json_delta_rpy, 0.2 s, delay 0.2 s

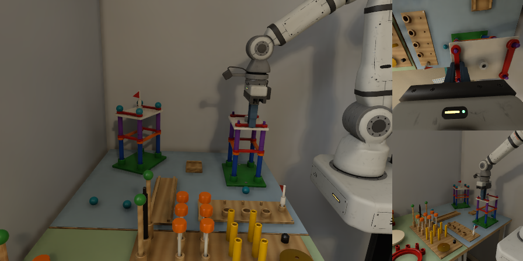R 414 -6 203, 0 -1 -100, 2 -100 1, 11. Camera 585 856 433, 0 -96 -29, -100 -1 4

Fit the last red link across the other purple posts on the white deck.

{"arm": {"grip": 0.21}}
